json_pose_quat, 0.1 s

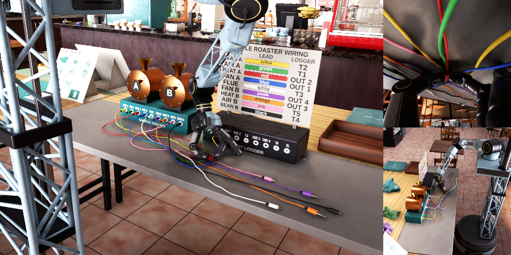R 540 -157 13, -20 -36 -91, 76 -65 9, 7, tips 0 -16 158, 30 110 169, 0 14 160, -30 108 169. Base. Camera -430 -820 586, 73 58 -36, 62 -78 3
{"arm": {"position": [0.540, -0.157, 0.013], "rotation": [0.125, 0.892, 0.401, -0.168], "gripper": 0.007, "thumb": [0.000, -0.016, 0.158], "index": [0.030, 0.110, 0.169], "middle": [0.000, 0.014, 0.160], "ring": [-0.030, 0.108, 0.169]}, "base": [0.000, 0.000, 0.000]}

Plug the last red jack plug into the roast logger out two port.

{"arm": {"position": [0.540, -0.153, 0.014], "rotation": [0.124, 0.892, 0.402, -0.169], "gripper": 0.000, "thumb": [0.000, -0.010, 0.154], "index": [0.030, 0.107, 0.171], "middle": [0.000, 0.002, 0.154], "ring": [-0.030, 0.102, 0.173]}}
